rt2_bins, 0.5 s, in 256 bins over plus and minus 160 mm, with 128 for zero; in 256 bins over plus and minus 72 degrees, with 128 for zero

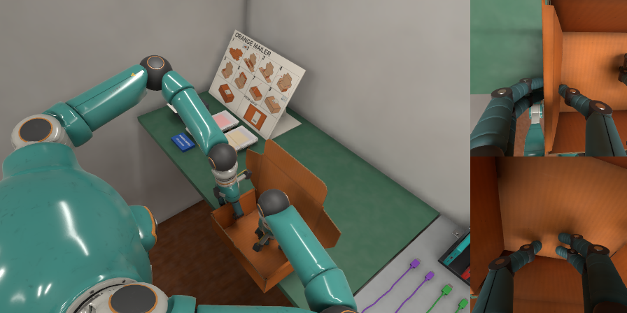R 476 -135 24, 21 5 -98, -28 96 -2, 23, tips 0 -19 145, 12 23 148, -12 18 147. L 433 22 37, 10 -5 -99, -5 -100 4, 19, tips 0 23 145, 12 -13 144, -12 -12 144. Base. Camera 84 -444 840, 43 57 -70, 81 -59 2

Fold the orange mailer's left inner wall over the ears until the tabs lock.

0 128 128 128 128 128 128 207 128 128 128 128 124 127 128 128 128 128 128 128 128 128 128 207 128 143 133 128 122 129 128 123 129 128 128 128
